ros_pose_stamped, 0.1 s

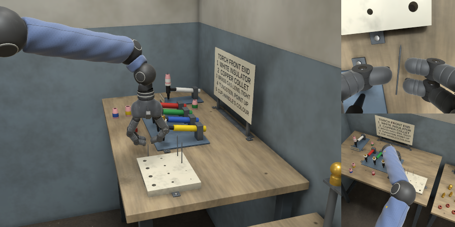R 989 -80 48, -1 0 -100, -98 17 1, 15, tips 0 -20 158, 15 18 160, -15 18 160. Base. Camera 796 -1180 611, 23 90 -37, 97 -26 -2
pose: {position: {x: 0.9895, y: -0.0802, z: 0.0477}, orientation: {x: 0.643, y: -0.766, z: -0.001, w: 0.003}}
gripper: {position: 0.0146}
thumb: {thumb_x: 0.0000, thumb_y: -0.0195, thumb_z: 0.1584}
index: {index_x: 0.0152, index_y: 0.0175, index_z: 0.1597}
middle: {middle_x: -0.0152, middle_y: 0.0175, middle_z: 0.1596}
base: {forward: 0.0000, left: 0.0000, turn_left: 0.000}

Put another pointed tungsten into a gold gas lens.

pose: {position: {x: 0.9867, y: -0.0814, z: 0.0250}, orientation: {x: 0.636, y: -0.771, z: 0.001, w: 0.000}}
gripper: {position: 0.0143}
thumb: {thumb_x: 0.0000, thumb_y: -0.0192, thumb_z: 0.1588}
index: {index_x: 0.0152, index_y: 0.0177, index_z: 0.1596}
middle: {middle_x: -0.0152, middle_y: 0.0177, middle_z: 0.1595}
